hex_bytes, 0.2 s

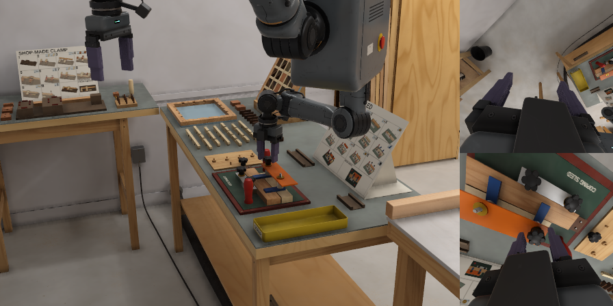R 118 773 1928, 0 100 0, -80 0 60, 47. L -268 290 1265, 0 100 0, 47 0 88, 94. Base. Camera 883, -1 36 93, 100 2 0

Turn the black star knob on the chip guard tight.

8008008008018017E9ED6800800800800800800000800800800
